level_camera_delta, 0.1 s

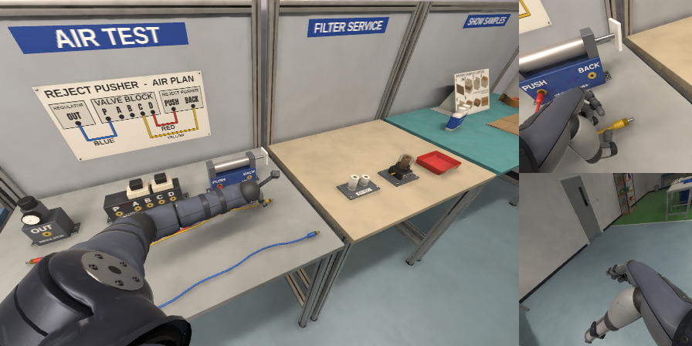R 521 121 -63, 61 57 55, 67 0 -74, 96, tips 15 -12 123, 21 106 124, 4 106 125, -13 107 122, -28 104 102. L 9 616 608, 38 91 18, 42 0 -91, 15, tips 17 -26 107, 17 -68 108, 6 -43 74, -10 -40 66, -21 -39 60. Base. Head 37 38. Camera 645, 0 62 78, 100 0 0

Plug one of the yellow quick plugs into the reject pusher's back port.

R500500500 L501501501500500500501t500500501i500500500m500500499r500500500l501500499
